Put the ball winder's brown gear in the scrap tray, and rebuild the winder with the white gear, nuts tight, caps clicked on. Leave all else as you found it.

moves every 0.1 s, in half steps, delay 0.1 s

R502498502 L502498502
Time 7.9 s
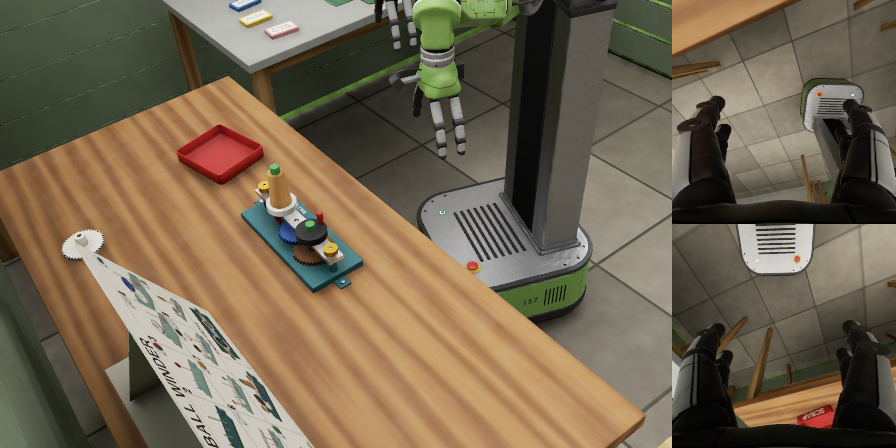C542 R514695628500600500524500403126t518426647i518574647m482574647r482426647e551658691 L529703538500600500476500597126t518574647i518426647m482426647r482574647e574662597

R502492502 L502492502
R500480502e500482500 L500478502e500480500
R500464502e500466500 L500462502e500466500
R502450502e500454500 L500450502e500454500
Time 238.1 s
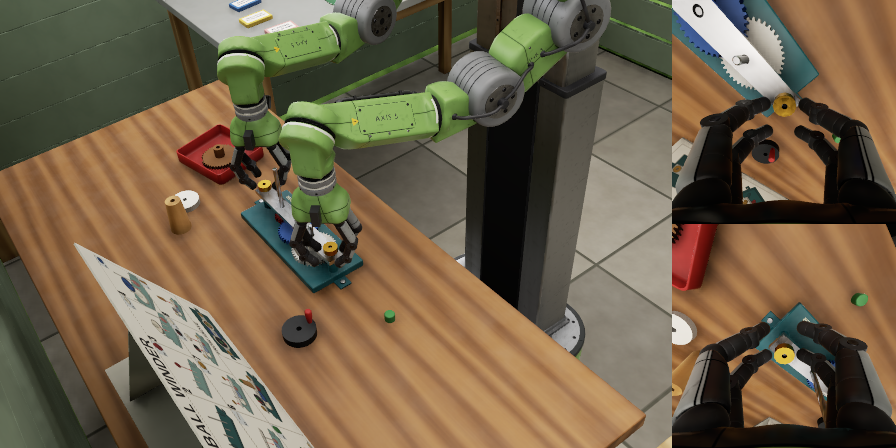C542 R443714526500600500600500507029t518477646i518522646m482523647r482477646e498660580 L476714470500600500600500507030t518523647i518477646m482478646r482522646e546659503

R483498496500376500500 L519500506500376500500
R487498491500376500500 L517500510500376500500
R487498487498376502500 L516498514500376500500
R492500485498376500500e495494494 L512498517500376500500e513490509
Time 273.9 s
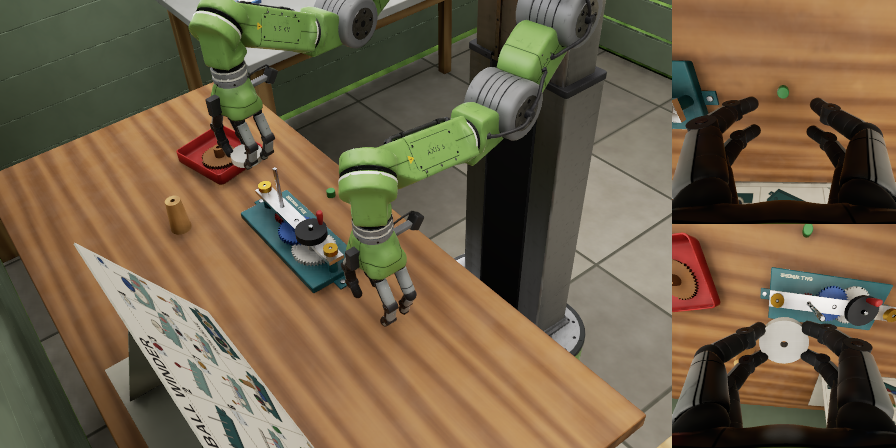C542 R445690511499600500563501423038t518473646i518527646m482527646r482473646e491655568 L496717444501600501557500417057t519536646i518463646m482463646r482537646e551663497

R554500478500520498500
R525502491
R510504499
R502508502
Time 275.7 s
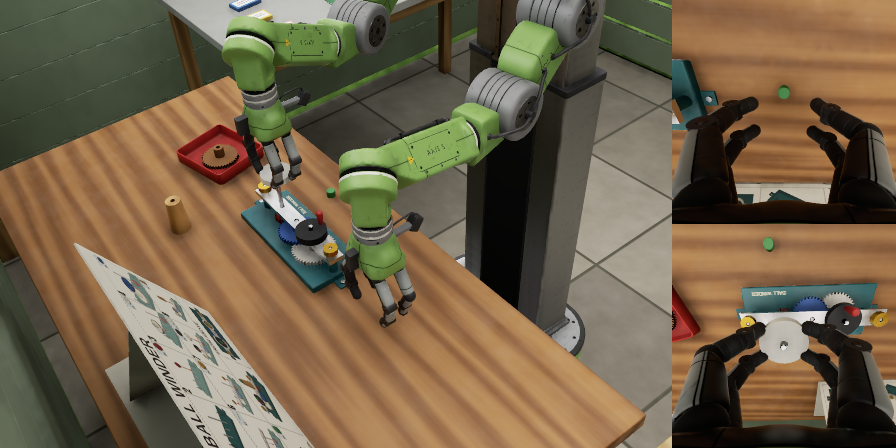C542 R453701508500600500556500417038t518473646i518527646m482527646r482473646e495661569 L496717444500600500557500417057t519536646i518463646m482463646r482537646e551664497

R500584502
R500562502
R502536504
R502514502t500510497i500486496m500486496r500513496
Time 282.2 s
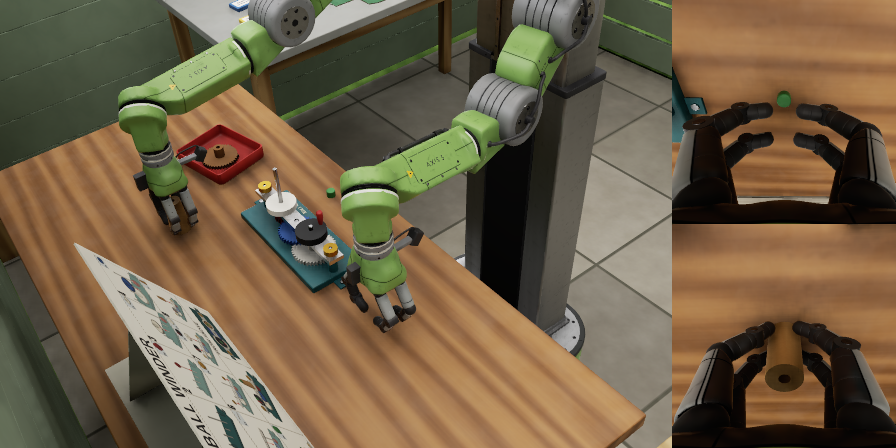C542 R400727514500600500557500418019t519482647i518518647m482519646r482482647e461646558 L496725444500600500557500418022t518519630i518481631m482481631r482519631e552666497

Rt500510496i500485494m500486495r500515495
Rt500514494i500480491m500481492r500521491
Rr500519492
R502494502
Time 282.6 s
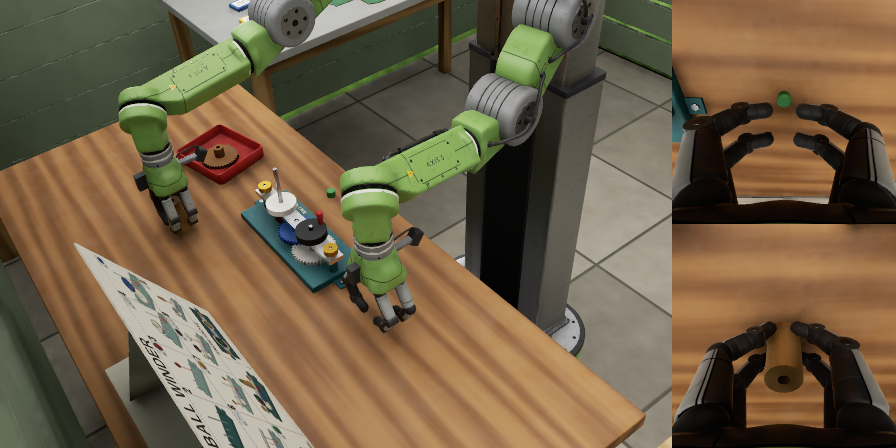C542 R400727514500600500557500418014t519485645i518515646m482516645r482484646e461646558 L496725444500600500557500418022t518519630i518481631m482481631r482519631e552666497

R502480502t499511496r500517493
R502460502m500484494
R502426502
R506398503
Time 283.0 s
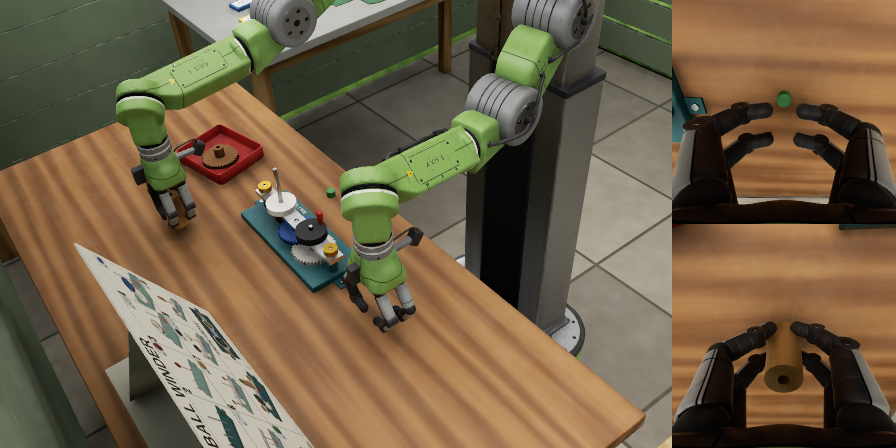C542 R400719514500600500557500418014t519485645i518515646m482516645r482484646e462647559 L496725444500600500557500418022t518519630i518481631m482481631r482519631e552666497

R520380500
R540378498
R572388495
R602408492
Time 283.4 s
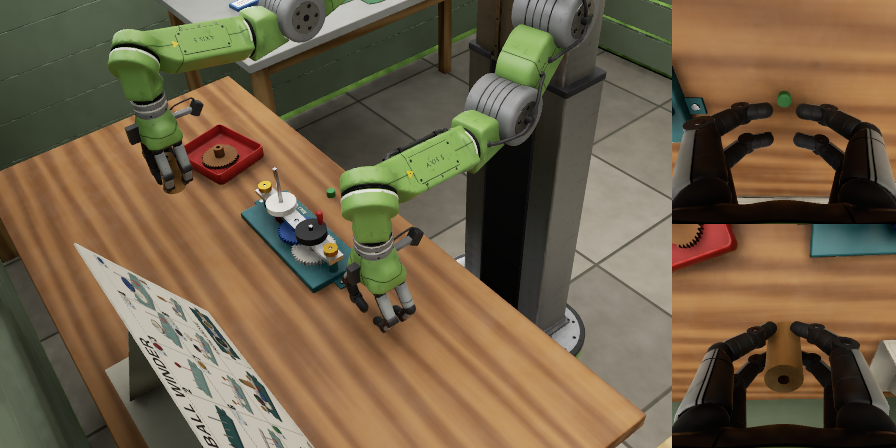C542 R407696513499600499557500418014t519485646i518515646m482516645r482484646e468645561 L496725444500600500557500418022t518519630i518481631m482481631r482519631e552666497

R621442488
R627472487
R630492489
R628500489
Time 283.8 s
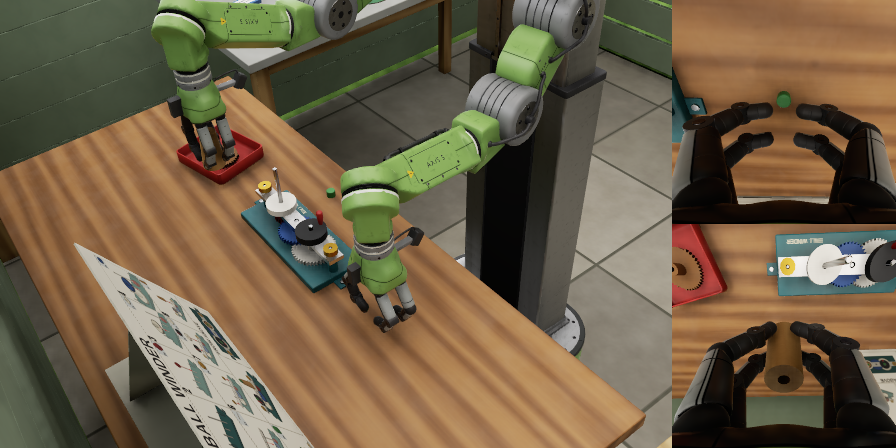C542 R432688511499600499557500418014t519485646i518515646m482516645r482484646e484649564 L496725444500600500557500418022t518519630i518481631m482481631r482519631e552666497

R614502490
R596502492
R564500495
R534502499
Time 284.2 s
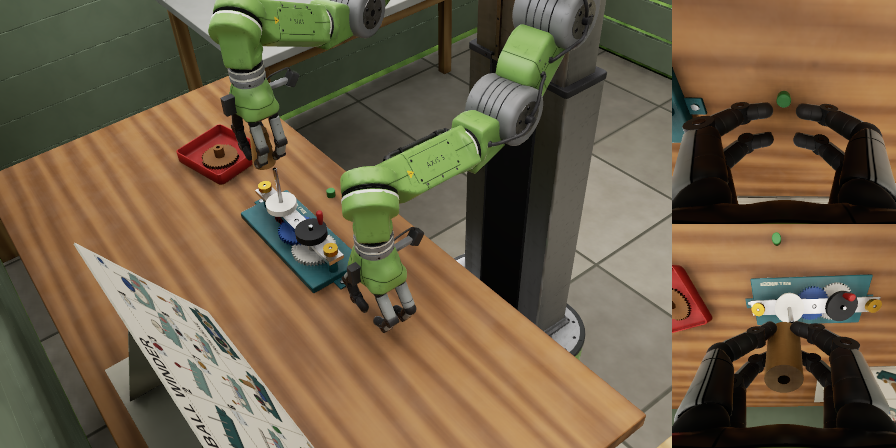C542 R450688509499600500557500417014t519485645i518515646m482516645r482484646e493651568 L496725444500600500557500418022t518519630i518481631m482481631r482519631e551666497

R512504501
R502510502
R500514502
R500516502
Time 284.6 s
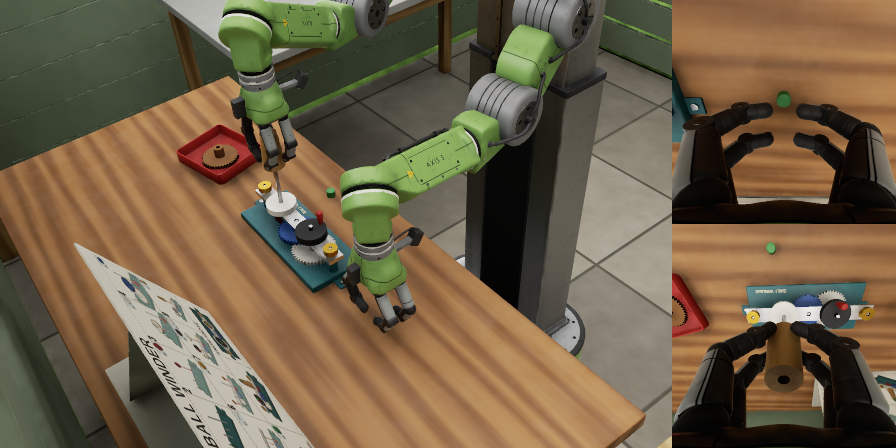C542 R452690508500600500557500418014t519485645i518515646m482516645r482484646e495652568 L496725444500600500557500418022t518519630i518481631m482481631r482519631e551666497

R502514502
R502510502
hold
hold
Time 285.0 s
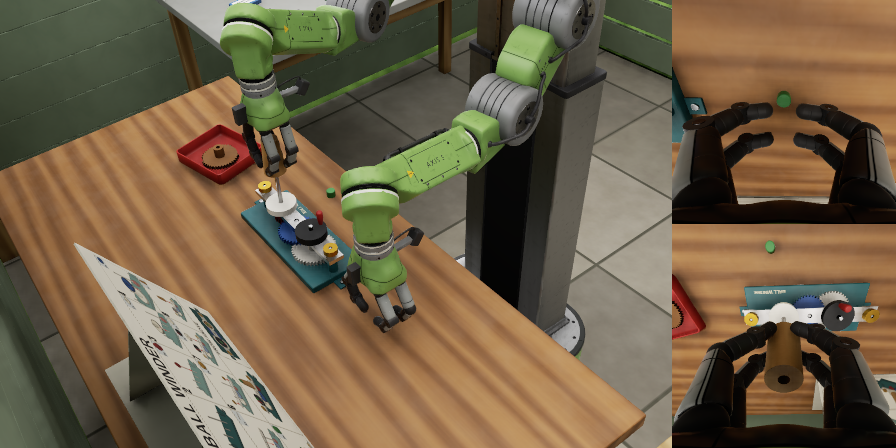C542 R453692508500600500557500418014t519485645i518515646m482516645r482484646e495654568 L496725444500600500557500418022t518519630i518481631m482481631r482519631e551666497

hold
R500518504 L500504502
R500542504e503518506 L500510502
R502570504e505530510 L500524502e498500498
R502582502e505518506 L500532502e500508502
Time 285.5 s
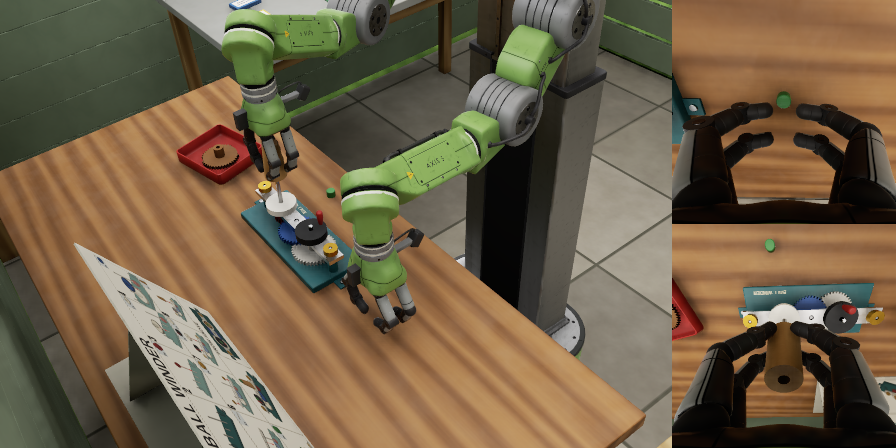C542 R452696509500600500557500418014t519485645i518515646m482516645r482484646e495656569 L496726444500600500556500417022t518519630i518481631m482481631r482519631e551667497

R502570502i501483493r501518492 L500530502
R502544502 L500520502498500502500
R500518502
R500504502t499508497i500487495m500488495r500514494 L502502502t500497500i500503500m500503500r500497500
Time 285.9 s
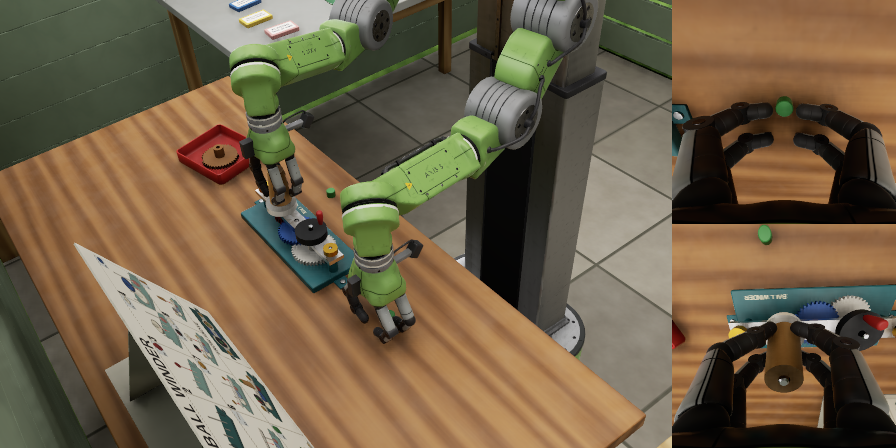C542 R452711508500600500557500418014t519485645i518515646m482516645r482484646e496660571 L496732444500600500556500417022t518519630i518481631m482481631r482519631e552668497

Rt500503499i500495499m500496499r500505499 Lt500495500i500505500m500505500r500495500
Rt500499500i500501500m500501500r500499500 L500500502i500505500m500505500
Rt500499500i500501500m500501500r500499500 Lt500496500i500505500m500505500r500495500
Rt500498500i500502500m500502500r500498500 Lt500502500i500500499m500505500r500495500
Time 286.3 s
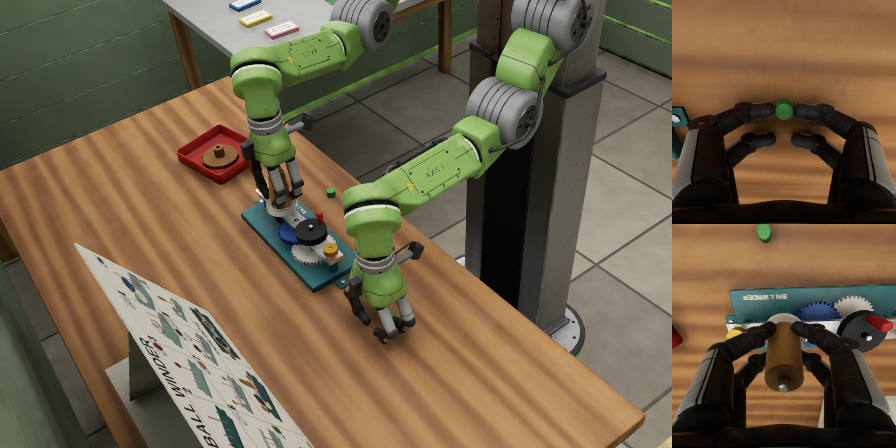C542 R452711508500600500557500418016t519484646i518516646m482517646r482484646e496660571 L496732444500600500556500417015t518515631i518484631m482485631r482515631e552668497

Rt500498500i500502500m500502500r500498500 Lt500499498i500505497m500503498r500497498
R502498502t500494500i500506500m500506500r500494500 Lt500496497i500509495m500507496r500493496
R502482502t499490500i500511500m500511500r500489500 Lt500492495i500513493m500509493r500491493
R502462502m500508500r500491500 Li500511494m500508495r500492495
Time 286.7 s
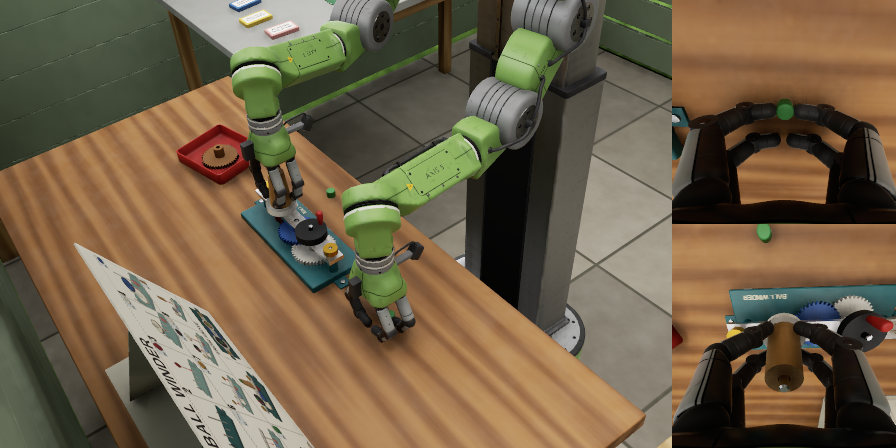C542 R453710508500600500557500418025t519480646i518520646m482521646r482479646e496660571 L495733444500600500556500417014t518516630i518486630m482491628r482509628e552668497

R500430502i500506500r500495500e491484489 Lt500491496i500513494m500506497r500494497e498498498
R500406502 L502494502
R500406500 L502482502
R500428504t500496500i500503500m500504500r500496500e495442494 L500462502e500498498
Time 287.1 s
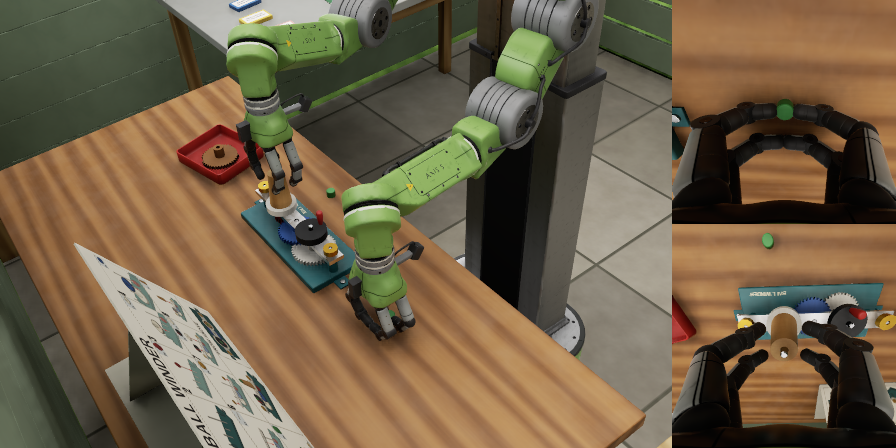C542 R452696508499600499557500418040t518473646i518528646m482528646r482472646e495654569 L496732444500600500556500417012t518515630i518486630m482494627r482506627e552668497

R492458517t500490500i500509500m500509500r500491500 L500428502
R479482534t500486500i500514500m500514500r500486500e498470516 L498400504e496490496
R460498560t500483500i500517500m500517500r500483500 L492394517
R444498584t500483500i500518500m500518500r500482500 L477406531
